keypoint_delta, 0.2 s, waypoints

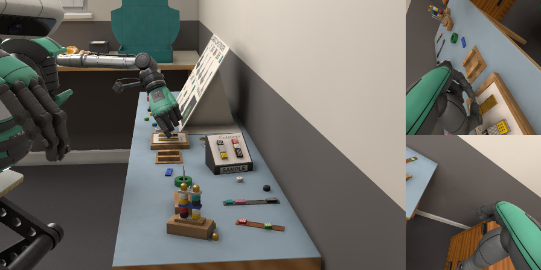R -231 193 588, 0 100 0, 98 0 -18, 96, tips 15 -12 123, 21 106 124, 4 106 125, -13 107 122, -28 104 102. L -90 418 1342, 37 92 9, -13 -4 99, 3, tips 18 -33 107, 18 -58 108, 7 -45 63, -10 -42 56, -22 -42 51. Base. Camera 1249, 0 30 96, 100 0 0

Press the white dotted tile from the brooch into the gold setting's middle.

R500500500499500500499500500 L499506512501499496500499505t501495497i501504498m500500500r500499499l500500500 B500500500
